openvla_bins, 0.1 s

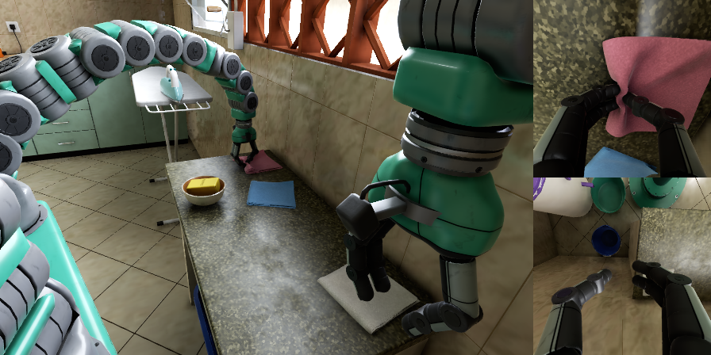R 119 115 276, -4 88 48, -48 -44 76, 28, tips 0 -23 146, 12 22 147, -12 22 146. L -83 -58 1137, -1 87 49, 88 -23 41, 2, tips 0 9 142, 12 -10 144, -12 -10 144. Camera 511, 4 -88 -48

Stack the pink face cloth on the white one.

128 128 128 128 128 128 56 128 128 128 128 128 128 128 128 128 128 128 128 128 128 128 1 128 127 128 128 128 128 128 130 128
